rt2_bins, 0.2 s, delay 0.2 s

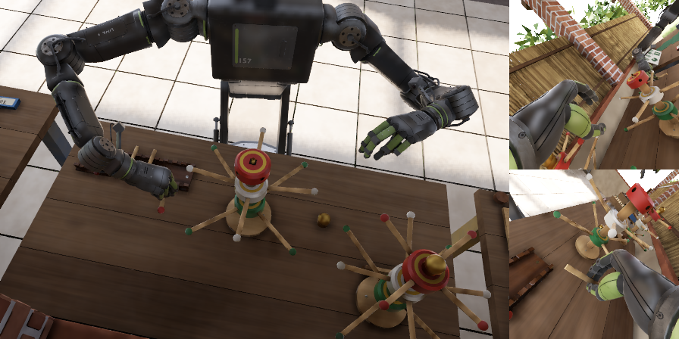R 405 -256 147, 3 8 -100, 0 100 8, 7, tips 15 36 124, 24 58 125, 6 59 125, -10 43 55, -22 42 51. L 405 252 371, 39 -55 -74, -30 68 -67, 48, tips 15 -15 125, 24 -78 125, 6 -78 125, -10 -40 66, -22 -39 59. Base. Camera 893 -44 1073, -52 3 -85, -2 100 5

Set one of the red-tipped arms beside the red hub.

0 153 152 153 130 122 146 255 128 128 128 128 128 128 128 128 128 128 128 128 128 128 128 128 128 128 128 128 128 128 128 128 128 128 128 128 128 128 128 128 128 128 128 128 128 128 128 128
